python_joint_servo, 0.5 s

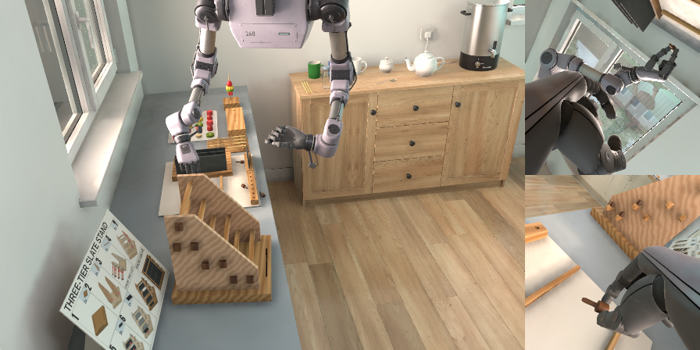R joints -36 19 113 42 -44 -41, 241 -281 115, 0 4 -100, 82 57 3, 4, tips 16 30 125, 21 54 126, 5 45 63, -12 43 56, -28 40 51. L joints -34 3 104 109 -83 146, 211 17 270, 73 -62 30, 64 77 2, 11, tips 15 -28 108, 22 -65 110, 5 -43 74, -11 -40 66, -27 -38 59. Torso joints 678. Base. Camera 1806 447 1083, -83 -24 -50, -25 97 -6
right.servo_j([-0.627, 0.330, 1.965, 0.740, -0.773, -0.717])
right.gripper.move(0.004)
right.move_thumb(0.016, 0.030, 0.125)
right.move_index(0.021, 0.054, 0.126)
right.move_middle(0.005, 0.045, 0.063)
right.move_ring(-0.012, 0.043, 0.056)
right.move_little(-0.028, 0.040, 0.051)
left.servo_j([-0.591, 0.048, 1.818, 1.899, -1.453, 2.552])
left.gripper.move(0.011)
left.move_thumb(0.015, -0.028, 0.108)
left.move_index(0.022, -0.065, 0.110)
left.move_middle(0.005, -0.043, 0.074)
left.move_ring(-0.011, -0.040, 0.066)
left.move_little(-0.027, -0.038, 0.059)
torso.move(0.678)
base.move(0.000, 0.000, 0.000)

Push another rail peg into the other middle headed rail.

right.servo_j([-0.578, 0.318, 1.797, 0.862, -0.717, -0.905])
right.gripper.move(0.000)
right.move_thumb(0.018, 0.041, 0.123)
right.move_index(0.020, 0.045, 0.122)
right.move_little(-0.027, 0.040, 0.051)
left.move_thumb(0.015, -0.028, 0.109)
